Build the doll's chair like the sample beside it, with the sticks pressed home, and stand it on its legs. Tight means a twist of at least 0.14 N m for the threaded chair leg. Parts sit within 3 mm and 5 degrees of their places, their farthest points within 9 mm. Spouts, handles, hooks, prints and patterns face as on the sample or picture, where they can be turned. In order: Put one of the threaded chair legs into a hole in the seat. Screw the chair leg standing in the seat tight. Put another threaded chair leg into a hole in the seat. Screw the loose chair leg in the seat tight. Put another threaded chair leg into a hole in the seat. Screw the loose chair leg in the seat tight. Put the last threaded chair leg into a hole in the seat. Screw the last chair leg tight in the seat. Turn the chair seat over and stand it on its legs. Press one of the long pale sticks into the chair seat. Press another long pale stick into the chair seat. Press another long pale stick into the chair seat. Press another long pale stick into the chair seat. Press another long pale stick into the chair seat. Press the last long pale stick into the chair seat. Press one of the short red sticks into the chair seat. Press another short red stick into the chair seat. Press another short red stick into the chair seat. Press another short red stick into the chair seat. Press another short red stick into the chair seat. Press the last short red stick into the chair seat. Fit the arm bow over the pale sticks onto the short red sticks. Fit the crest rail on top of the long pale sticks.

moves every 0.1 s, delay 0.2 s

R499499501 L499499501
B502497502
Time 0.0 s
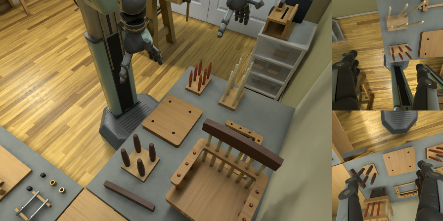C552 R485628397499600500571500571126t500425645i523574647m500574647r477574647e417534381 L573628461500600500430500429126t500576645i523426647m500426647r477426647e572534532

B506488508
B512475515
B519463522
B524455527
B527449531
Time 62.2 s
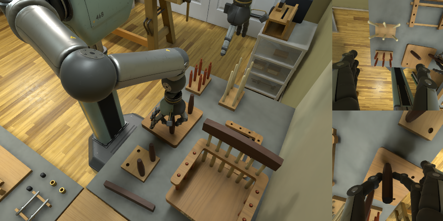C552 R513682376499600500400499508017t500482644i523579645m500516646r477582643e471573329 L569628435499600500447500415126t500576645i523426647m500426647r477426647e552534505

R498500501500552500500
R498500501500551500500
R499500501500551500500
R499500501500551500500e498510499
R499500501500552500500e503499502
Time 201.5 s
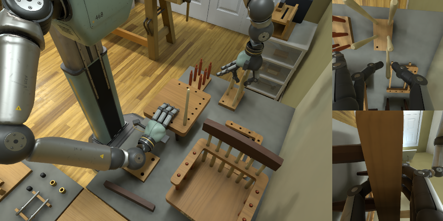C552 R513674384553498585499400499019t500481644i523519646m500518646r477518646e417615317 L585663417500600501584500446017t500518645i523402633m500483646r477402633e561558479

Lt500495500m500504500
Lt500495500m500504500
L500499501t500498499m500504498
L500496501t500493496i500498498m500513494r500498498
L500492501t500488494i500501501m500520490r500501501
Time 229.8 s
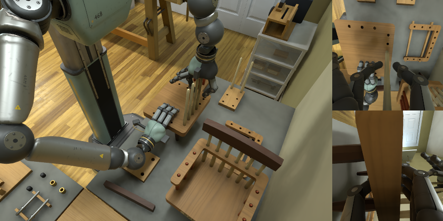C552 R513673384553498585499400499020t500481645i523518646m500518646r477518646e417616317 L537646387500600499583500445021t500521645i523398629m500482647r477398629e545542455

L500456502
L502456505500501500500
L507461509500502500500
L516478519500504500500e500485519
L525495528500507500500e507492525
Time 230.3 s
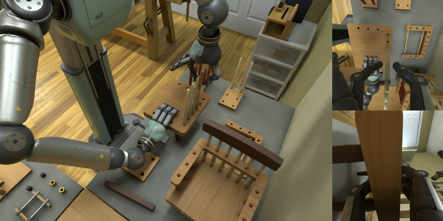C552 R513673384553499585499400499020t500481645i523518646m500518646r477518646e417615317 L537629388500600500583500444021t500521645i523397629m500482647r477397629e542533459

L533509537500510500500
L537517542500511500500
L538521544500511500500
L538521544500511500500
L538521543500511500500e515515532
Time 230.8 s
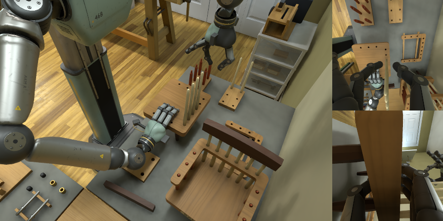C552 R513673384553499585499400499020t500481645i523518646m500518646r477518646e417615317 L551627403500600500574500433021t500521645i523397629m500482647r477397629e547530475

L538521544501511500500e516520532
L539522545501511500500e516525533
L538521543500511499500e512523532
L535520541500510499500e510524529
L532517537500510500500e507520524
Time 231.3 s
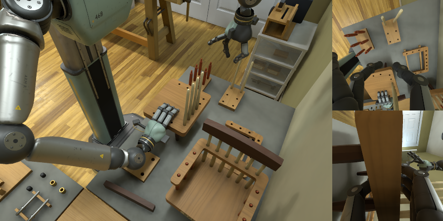C552 R513673384553499585499400499020t500481645i523518646m500518646r477518646e417615317 L570638425499600500560500420021t500521645i523397629m500482647r477397629e556539494

L524512527500507500500
L514507517500504499500
L506503508501502499500
hold
hold
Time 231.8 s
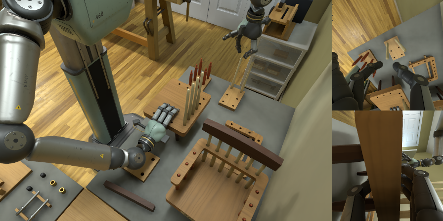C552 R513673384553499585499400499020t500481645i523518646m500518646r477518646e417615317 L587648444499600500545500411021t500521645i523397629m500482647r477397629e558548507

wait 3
L499499500
hold
L499500500
hold
hold
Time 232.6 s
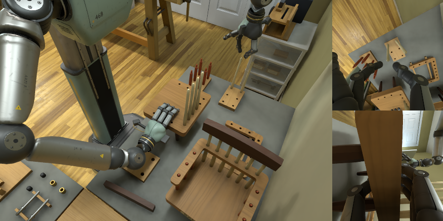C552 R513673384553499585499400499020t500481645i523518646m500518646r477518646e417615317 L587648444500600500545500410021t500521645i523397629m500482647r477397629e558548506

L499504500
L499509500e504511500
L499517501e506518500
L500524501e506518498
L500526500
L499525500499501500500t500497500m500502500
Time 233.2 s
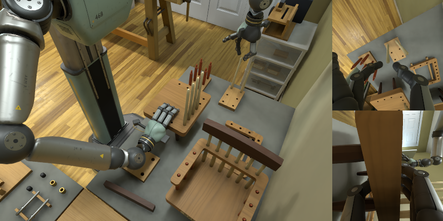C552 R513673384553499585499400499020t500481645i523518646m500518646r477518646e417615317 L587652444500600500545501411021t500521645i523397629m500482647r477397629e560552507

L499519501t500494500m500505500e504516498
L500512501m500505500
L500505501t500494500m500505500
Lt500494500m500505500
Lt500494500m500505500
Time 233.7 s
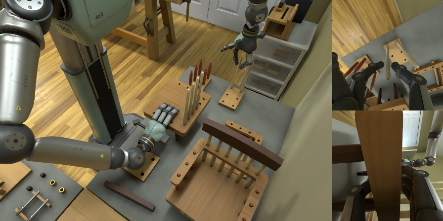C552 R513673384553499585499400499020t500481645i523518646m500518646r477518646e417615317 L587664444500600500544500410014t500517645i523397629m500485647r477397629e562559506

Lt500494500m500506500
Lt500496498i500501501m500507497r500501501
L499496500t500491495i500504503m500515492r500504503
L499492500t500486492i500506505m500522487r500506505
L497485498500499500500i500506505r500506505
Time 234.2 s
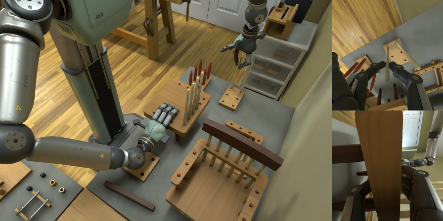C552 R513673384553499585499400499020t500481645i523518646m500518646r477518646e417615317 L587664444500600499544500410005t500512646i523398629m500489648r477398629e562560506

L492478494500498500500t500485493i500506505m500522489r500506505
L483472485500495500500i500506505r500506505
L475469476501492500500i500507504r500507504
L467468469501491501500t500486494i500507504r500507504
L462468465501490501500i500507504r500507504e495481473
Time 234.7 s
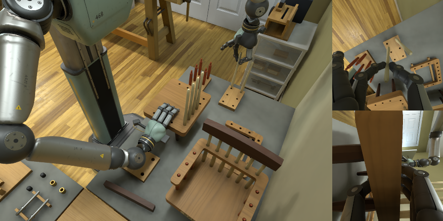C552 R513673384553499585499400499020t500481645i523518646m500518646r477518646e417615317 L584655441500600499548499412003t500511644i523406636m500490646r477406636e561555506

L461469464501489500500i500507504r500507504e491474468
L460469463500488500500e488472466
L460469463500488501500i500506503r500506503e484470465
L462469464500489501500i500506503r500506503e483475466
L461468463500489501500e479474465
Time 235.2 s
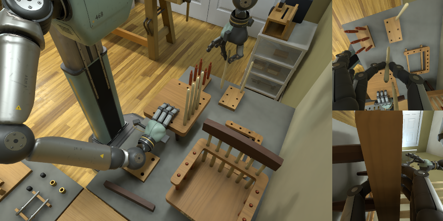C552 R513673384553499585499400499020t500481645i523518646m500518646r477518646e417615317 L564637422500600501564501423003t500511645i523417642m500490646r477417642e557543491

L462469465500489501500e478477466
L464473467500489501500e481485468
L467481471500490501500e482488471
L477496479500493501500e485492477
L486509488500496501500e493500484
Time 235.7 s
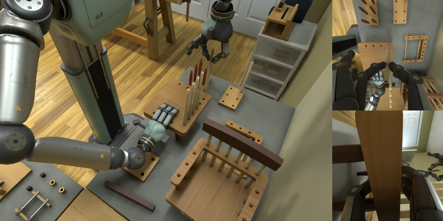C552 R513673384553498585499400499020t500481645i523518646m500518646r477518646e417615317 L546622403499600501578502437003t500511645i523422645m500490646r477422645e546530473

L494514496
L499513500
L500508502
hold
hold
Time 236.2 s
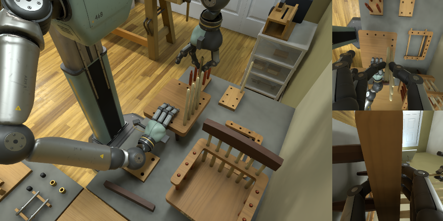C552 R513673384553499585499400499020t500481645i523518646m500518646r477518646e417615317 L537624395497600502583503445003t500511645i523422645m500490646r477422645e543529465

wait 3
L501499502
hold
L501500502
hold
hold
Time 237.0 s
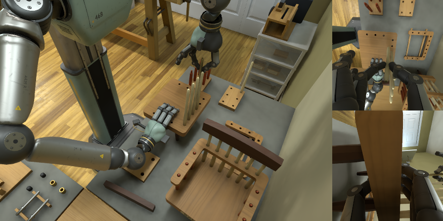C552 R513673384553499585499400499020t500481645i523518646m500518646r477518646e417615317 L537625395497600502583503444003t500511645i523422645m500490646r477422645e543530466

L503501499
L507503497
L508504497
L508504497
L505506499
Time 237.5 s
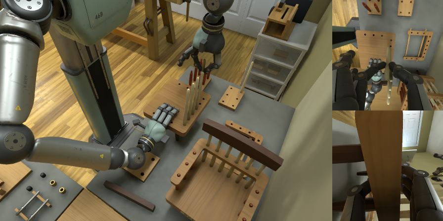C552 R513673384553499585499400499020t500481645i523518646m500518646r477518646e417615317 L539626394497600502583503444003t500511645i523422645m500490646r477422645e544531465

L501510501
L500511502
L500510502
L500506501
hold
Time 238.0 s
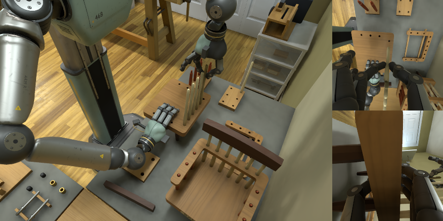C552 R513673384553499585499400499020t500481645i523518646m500518646r477518646e417615317 L541631393497600502583503444003t500511645i523422645m500490646r477422645e545533463

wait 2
L500500502t500493497m500512495
L500501502t500501500m500501500
L500503502m500499500
L500504501
L500505501t500501500
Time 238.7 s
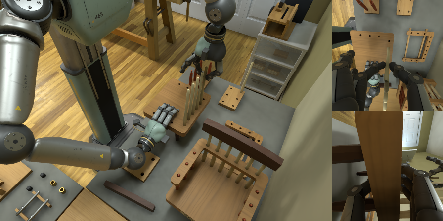C552 R513673384553499585499400499020t500481645i523518646m500518646r477518646e417615317 L541632393497600502583503444005t500512645i523422645m500489647r477422645e545534463

L500506501499500499500m500499500
L499510502499500498500t500505500i500498499m500495500r500498499
L499514502499500498500t500508500i500488493m500493500r500488493
L500518502i500486492r500486492
L501520502499499499500i500486492r500486492
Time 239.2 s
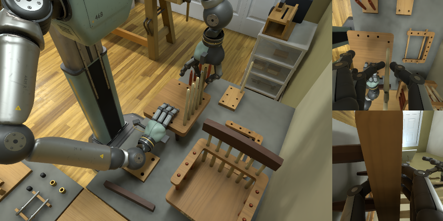C552 R513673384553499585499400499020t500481645i523518646m500518646r477518646e417615317 L541637393499600501583501444011t500515645i523421644m500486647r477421644e546536462

L501519502i500489493r500489493
L500517502i500491493m500499500r500491493
L499514502i500492494r500492494
L500513503e500505496
L500515503
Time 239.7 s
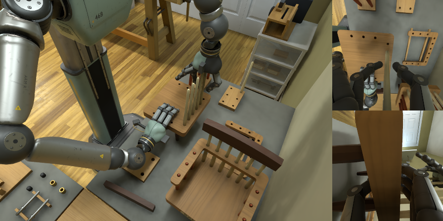C552 R513673384553499585499400499020t500481645i523518646m500518646r477518646e417615317 L541645393500600500584500445021t500520645i523403634m500481647r477403634e548542461

L500516503
hold
hold
L499512503
L499506503
L499495503
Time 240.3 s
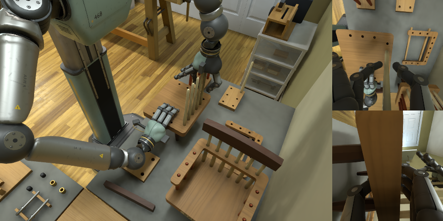C552 R513673384554499584499400499020t500481645i523518646m500518646r477518646e417616317 L541646393500600498584499445022t500520645i523398630m500481647r477398630e548542461

L499480503
L499462502
L500451503
L505455506
L513467511
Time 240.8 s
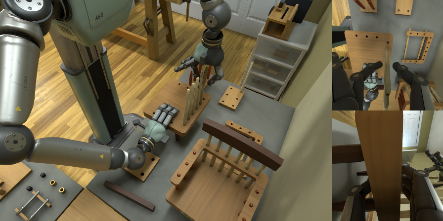C552 R513673384553498585499400499020t500481645i523518646m500518646r477518646e417615317 L541635393500600500584500445022t500520645i523398630m500481647r477398630e547537463

L526487520e503492519
L539505530e510500524
L545518536
L548522538
L548523538
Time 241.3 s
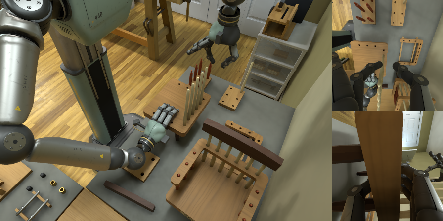C552 R513673384553499585499400499020t500481645i523518646m500518646r477518646e417615317 L551625401500600500584500445022t500520645i523398630m500481647r477398630e546530473

L549524538e517522526
L548523538e516524524
L548524539e514525522
L546522536e512525518
L541520532
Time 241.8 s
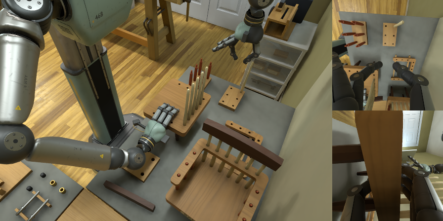C552 R513673384553499585499400499020t500481645i523518646m500518646r477518646e417615317 L581639424499600500584500445022t500520645i523398630m500481647r477398630e555540489

L531515525e507517508
L519509516e506515505
L509504508e503509502
L502501502e501504499
hold
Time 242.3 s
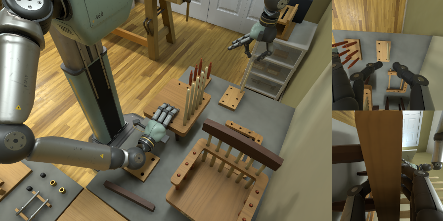C552 R513673384553499585499400499020t500481645i523518646m500518646r477518646e417615317 L598648438499600500584500445022t500520645i523398630m500481647r477398630e560550497

hold
hold
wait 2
L498500500
hold
hold
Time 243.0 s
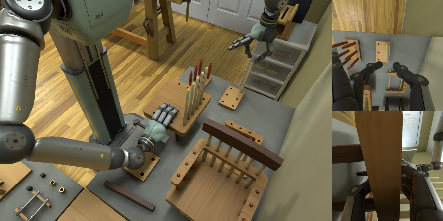C552 R513673384553499585499400499020t500481645i523518646m500518646r477518646e417615317 L598648438500600500584500445022t500520645i523398630m500481647r477398630e560551497

hold
L500504501
L500509501
L500516501
L499523500500501500500
L499526500
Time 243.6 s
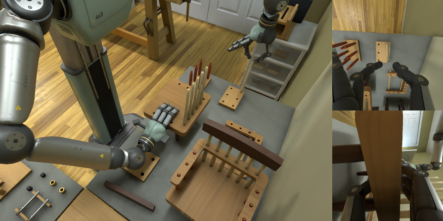C552 R513673384553499585499400499020t500481645i523518646m500518646r477518646e417615317 L598650438500600500584500445022t500520645i523398630m500481647r477398630e561552497

L500525501t500498500m500502500e505521497
L500518501t500495500m500505500e504518499
L499512501
Lt500495500m500505500
L499501501t500495500m500505500
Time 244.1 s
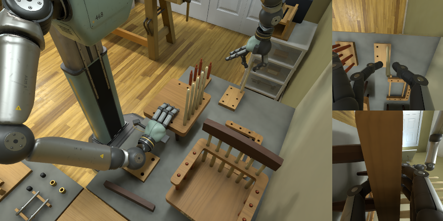C552 R513673384553499585499400499020t500481645i523518646m500518646r477518646e417615317 L598662438500600500583500445018t500519645i523398630m500483647r477398630e563561496

Lt500495500m500505500
Lt500495500m500505500
L499499500t500499500m500501500
L499496500t500495498i500501501m500509496r500501501
L499492500t500489495i500504503m500518491r500504503
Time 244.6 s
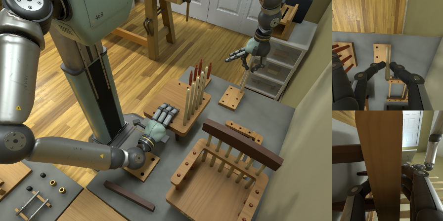C552 R513673384553499585499400499020t500481645i523518646m500518646r477518646e417615317 L598664438500600500583500445006t500513645i523398630m500489647r477398630e563561496

L496485498t500486493i500507506m500522488r500507506
L491478495i500506505m500521489r500506505
L481472489t500486493i500506505m500521489r500506505
L469470482501500501500i500507505r500507505
L460469475
